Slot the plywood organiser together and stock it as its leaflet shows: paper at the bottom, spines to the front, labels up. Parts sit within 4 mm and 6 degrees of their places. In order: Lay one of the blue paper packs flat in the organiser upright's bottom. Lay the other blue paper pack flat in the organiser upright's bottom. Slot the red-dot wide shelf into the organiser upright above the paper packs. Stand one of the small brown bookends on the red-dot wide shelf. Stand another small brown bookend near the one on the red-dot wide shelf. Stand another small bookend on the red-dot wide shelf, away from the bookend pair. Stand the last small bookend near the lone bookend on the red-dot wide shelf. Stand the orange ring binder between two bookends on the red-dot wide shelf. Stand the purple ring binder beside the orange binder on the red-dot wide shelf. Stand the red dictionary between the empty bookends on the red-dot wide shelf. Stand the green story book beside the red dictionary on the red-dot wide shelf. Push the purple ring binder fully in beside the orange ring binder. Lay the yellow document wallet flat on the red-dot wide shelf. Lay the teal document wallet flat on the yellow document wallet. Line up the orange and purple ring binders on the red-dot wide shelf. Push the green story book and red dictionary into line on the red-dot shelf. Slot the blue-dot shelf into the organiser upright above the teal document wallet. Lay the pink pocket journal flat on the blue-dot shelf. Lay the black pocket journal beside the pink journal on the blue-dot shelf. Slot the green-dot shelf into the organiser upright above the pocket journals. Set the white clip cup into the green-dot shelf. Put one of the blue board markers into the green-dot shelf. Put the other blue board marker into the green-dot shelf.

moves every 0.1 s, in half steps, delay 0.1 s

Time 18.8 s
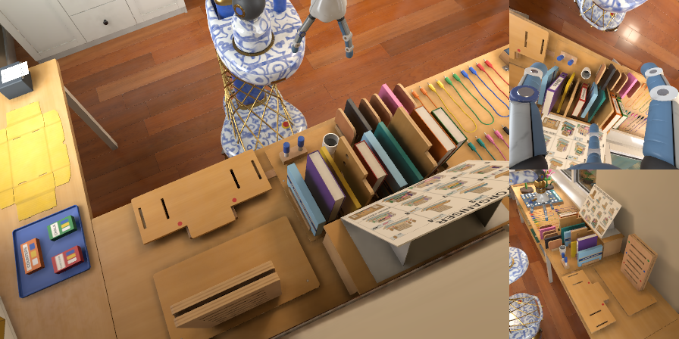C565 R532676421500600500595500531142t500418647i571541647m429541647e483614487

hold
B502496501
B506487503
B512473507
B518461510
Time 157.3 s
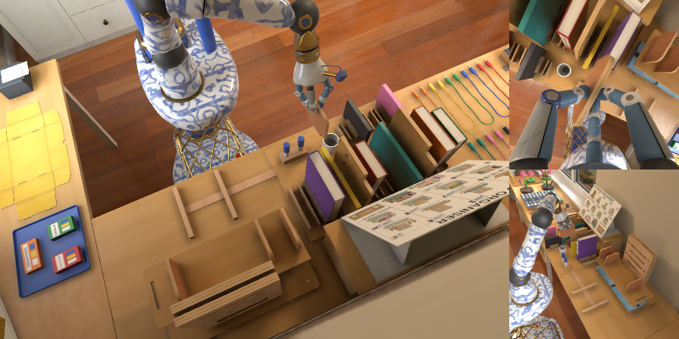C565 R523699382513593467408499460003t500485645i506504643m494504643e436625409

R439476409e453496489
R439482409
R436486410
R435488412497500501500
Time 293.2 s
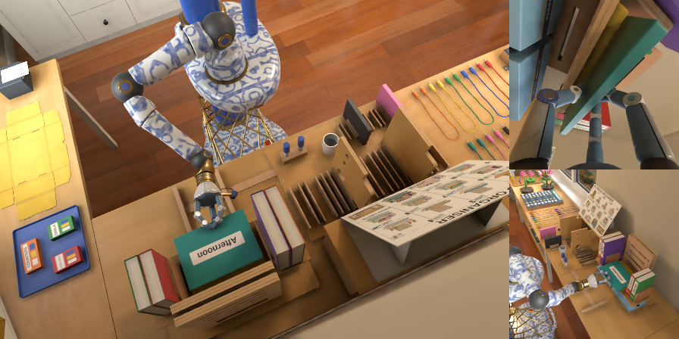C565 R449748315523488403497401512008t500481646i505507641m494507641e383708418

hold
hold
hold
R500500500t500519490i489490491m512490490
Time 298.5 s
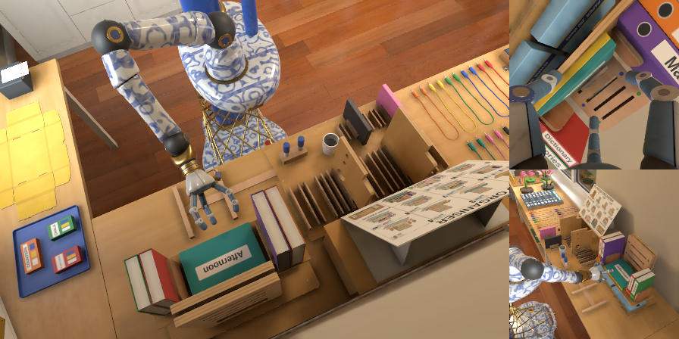C565 R454737320547534418541410486108t500437647i553531647m447531647e391661420

R540444504499480532500t500499500
R540444504499480532500
R538444503502482531500
R538444503502482531500
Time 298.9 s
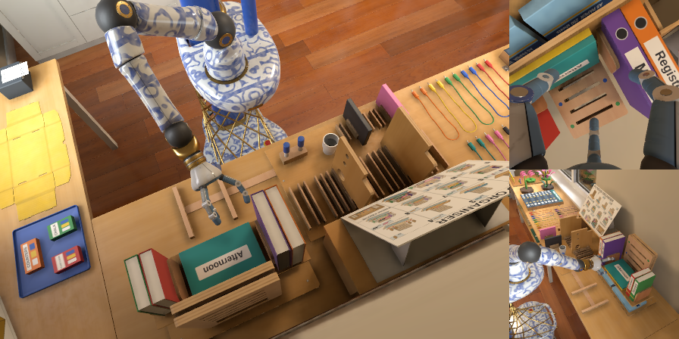C565 R462726321548545425563422494113t500435647i556532647m444532647e402646422

R536444502499480532500
R537446500499480532500
R537446500500482530500
R539448501500482530500
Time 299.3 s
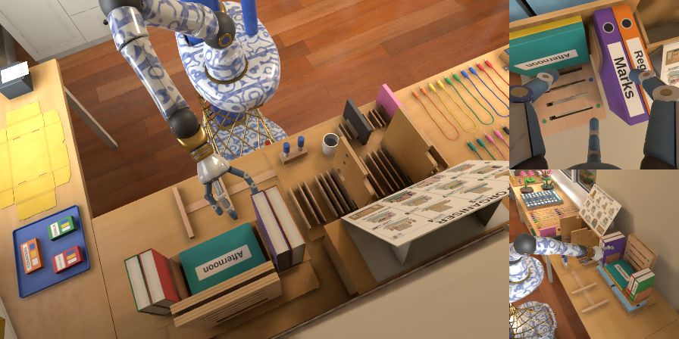C565 R470715321546557432579439503113t500435647i556532647m444532647e407639426

R538452503500480530500
R540454504501480533500
R540456504501480533500
R541458506500482530500
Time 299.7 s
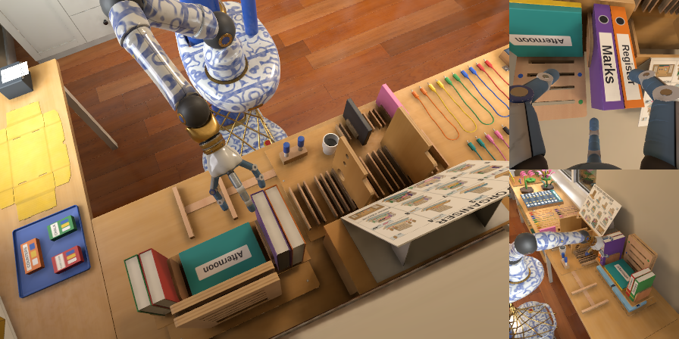C565 R478705322541568439590459515113t500435647i556532647m444532647e408639425

R539462506500482530500
R541464506499480532500
R540468508499480532500
R539468510500482530500
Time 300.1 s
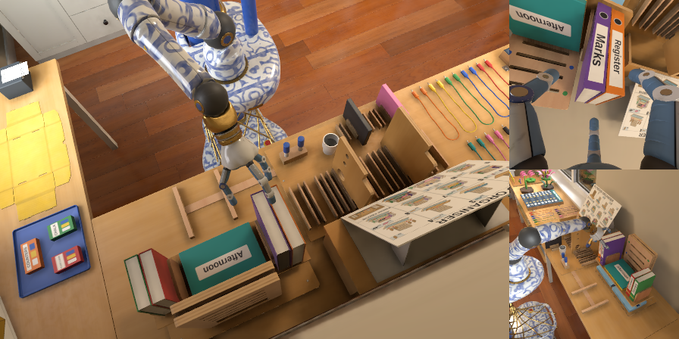C565 R486697323533576444594481529113t500435647i556532647m444532647e414636422

R535472508502484527500
R528480505501488522500
R520486504499490517500
R512492503
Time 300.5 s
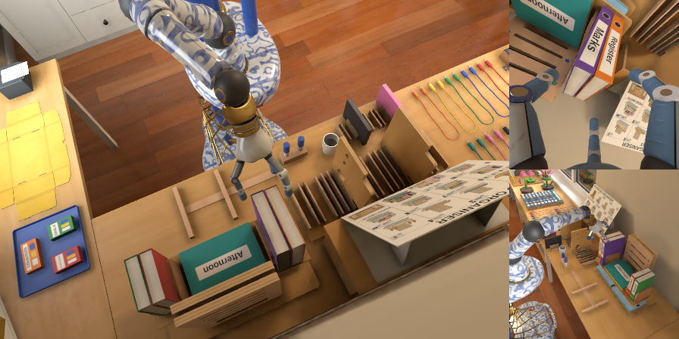C565 R492693325524582447592498539113t500435647i556532647m444532647e423634418

hold
R498500499500500500500
hold
hold
R505518487
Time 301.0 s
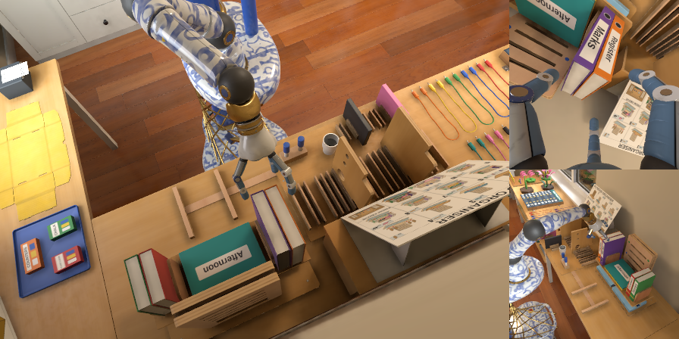C565 R493692325523582448592500540113t500435647i556532647m444532647e424633418

R509534473
R510544465
R510546467
R510548467500500500500
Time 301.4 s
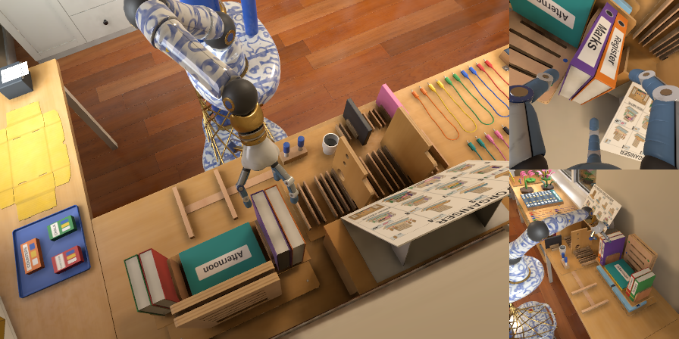C565 R495698320523582448592500540113t500435647i556532647m444532647e426636413

R510546467
R510540472
R508532477500500500500
R504518486
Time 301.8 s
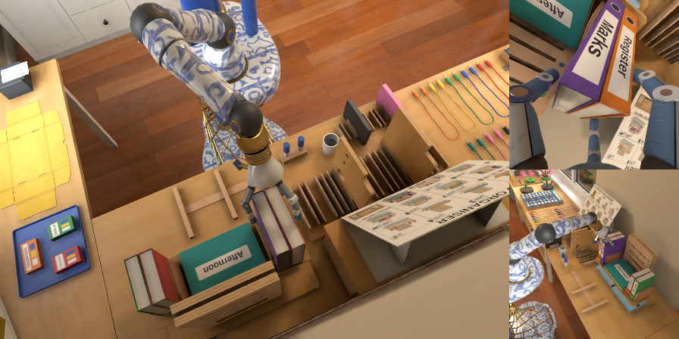C565 R497708314523582448591500540113t500435647i556532647m444532647e429641406

hold
hold
Rt500504500i498499500m501499500
Rt500506500i496498500m503498500
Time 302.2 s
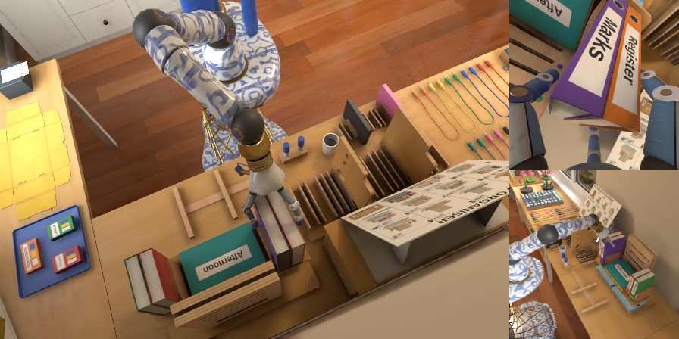C565 R497710312522583448591500540113t500435647i556533647m444532647e429643404

Ri496497500
Ri496497500m503498500
Rm503498500
Rt500501500m503498500
R500500500i495497500m504498500
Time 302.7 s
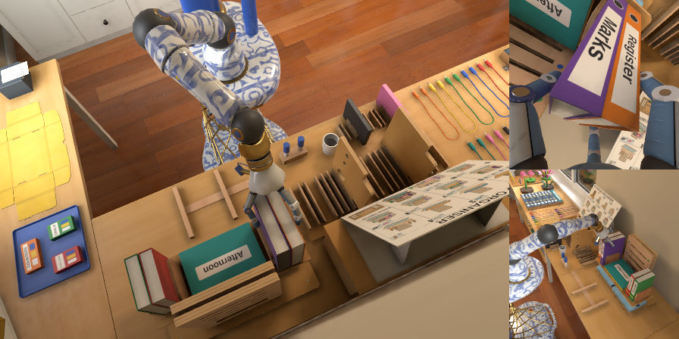C565 R497710312522583448591500540103t500441647i552530647m448530647e429642404

Rt500509500i485491500m513492500
Rt500517499i476486498m523487498
Rt500499500i503501500m498501500
Rt500497500i510503500m490504500
Ri514503499m486505499
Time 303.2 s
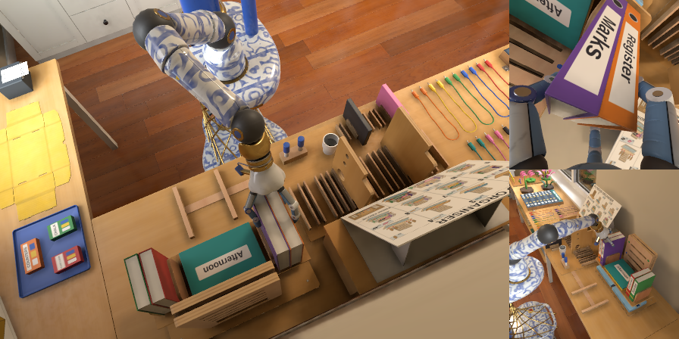C565 R497710312522583448592500540084t500444647i539527647m460525647e429642404

Ri510502499m491503499
Ri503500500m498501500
Rt500504500i497498500m503499500
Ri495498500m505498500
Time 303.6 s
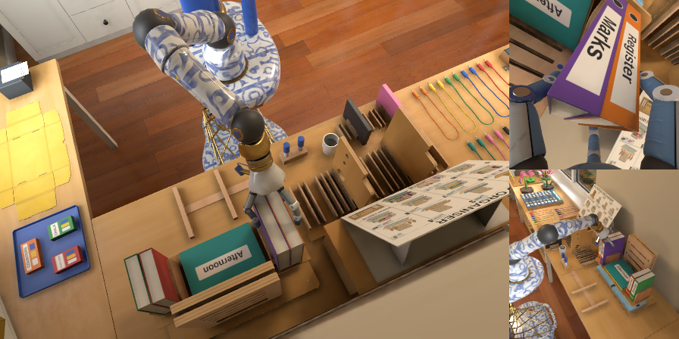C565 R497710312522583448592500540104t500442647i553530646m447530647e429642404

Ri495498500m504498500
Rt500501500
Rt500509500i487492500m512493500
Rt500519498i476486497m524486497
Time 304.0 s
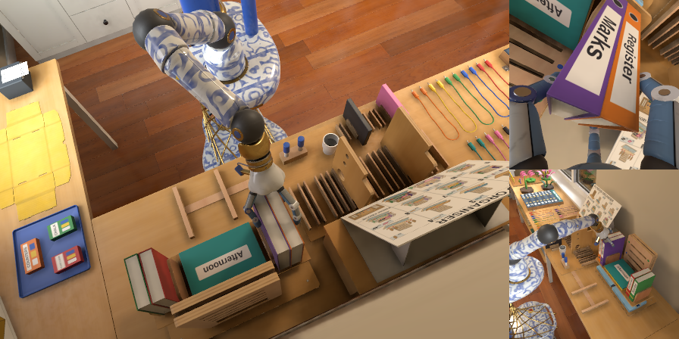C565 R497710312522583448592500540096t500444647i549529646m451528647e429642404

Rt500523497i472483495m527484495
Rt500501500i506500500m494501500
Ri513503501m487503501
Ri516504500m484504500
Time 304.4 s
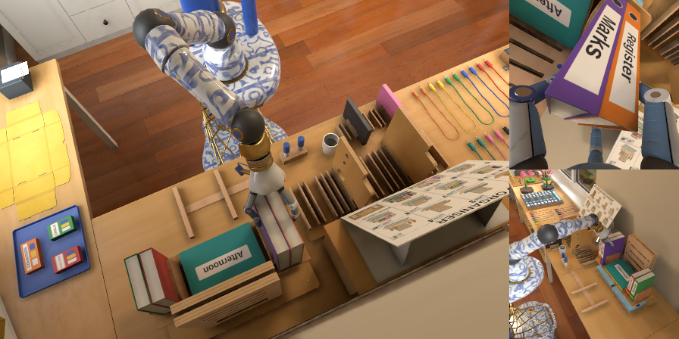C565 R497710312522583448592500540078t500445647i534526646m466526646e429642404

Ri512501499m487501499
Ri507499499m494499499
Rt500501500i499497500m502498500
Ri495497501m505498501
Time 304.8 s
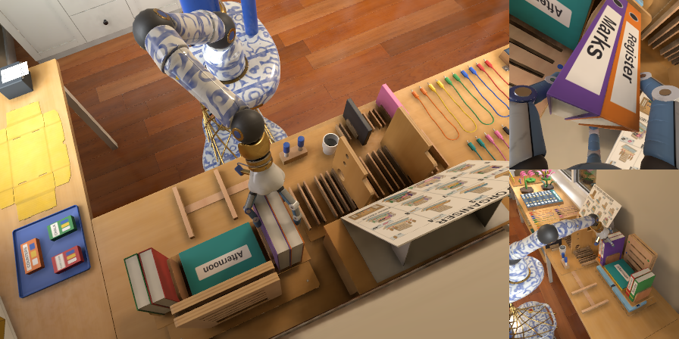C565 R497710312522583448592500540099t500445647i551529646m449528646e429642404

Rt500501500i494497501m501500501
Rt500499500i495497500
Ri496497500m499501500
Rt500503500i496497500m504498500
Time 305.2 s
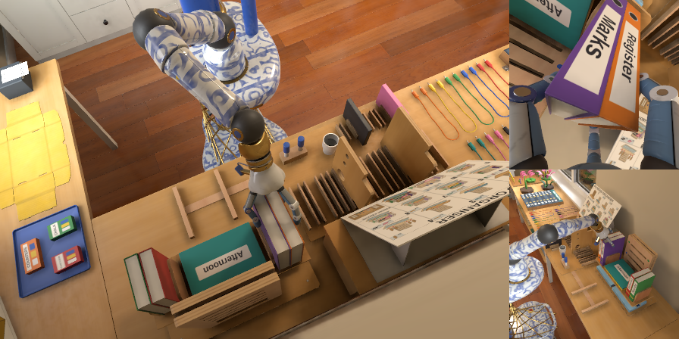C565 R497710312522583448592500540096t500443647i547527646m451528647e429642404

Rt500512499i486492499m515491498
Rt500521498i475485496m526485496
Rt500527496i470481492m530482493
Rt500524496i481483494m519484495
R500498500t500506500i512502501m489502501
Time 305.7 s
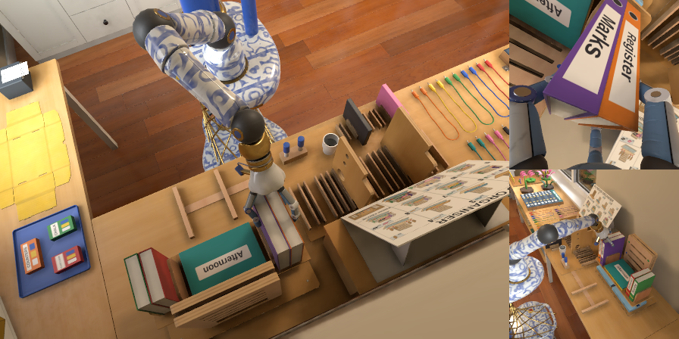C565 R497710312522583448592500540075t500445647i532525646m467525646e429642404

R498494504t500507500i517503501m484503501
R496488509t500508500i518503501m483503501
R493490517t500509500i514500500m487500500
R491496522i509497500m491496500
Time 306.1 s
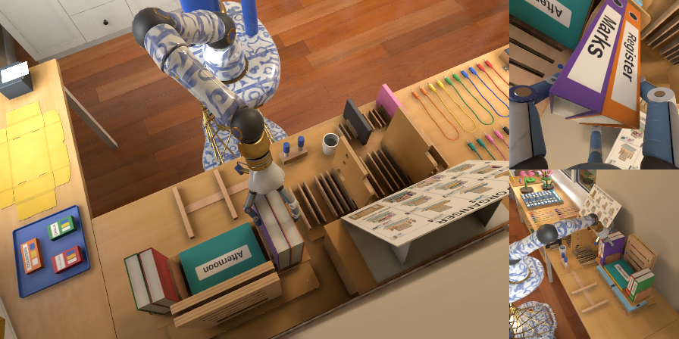C565 R497710313523583448592500540086t500446647i540528646m459529647e429642405

R492504518t500508500i505494500m495494500e489496511
R495508511t500501500i509497499m492498499
R498508506t500494500i514500499m487502499
Rt500490500i516502499m486504499
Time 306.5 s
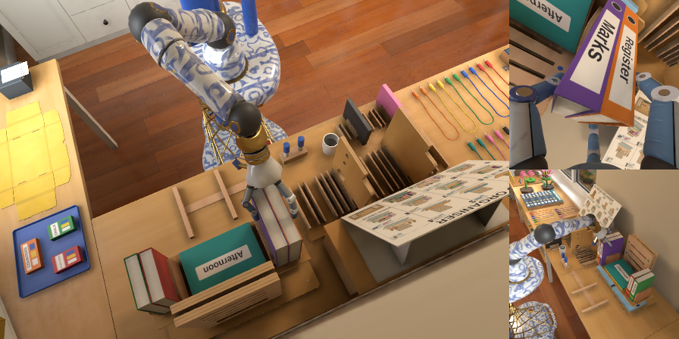C565 R496709316523582448591500540098t500446647i551530646m448528647e427641407

Rt500490500i512503499m493505499
Ri500503500m503503500
Ri493501501m507501501
R499496502i491500501
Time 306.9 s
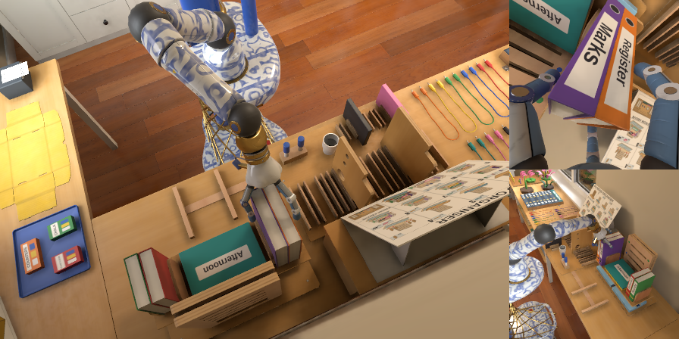C565 R495710316522582448591500540122t500436647i565532645m438532646e427640407

R495482511i494500501
R490464524
R486450533
R485446535
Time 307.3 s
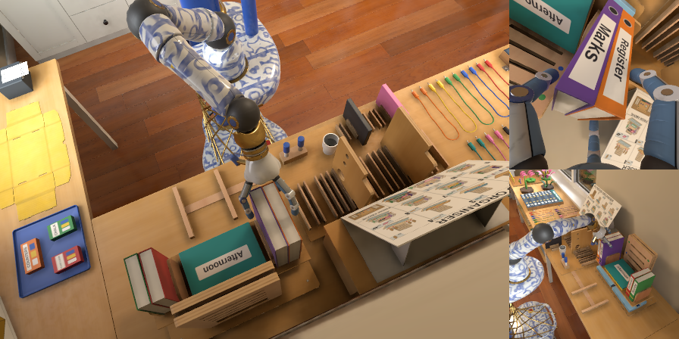C565 R495708318522582448592500540115t500435647i557533647m443532647e426638410

R488452529
R491464522
R495480511
R498494504
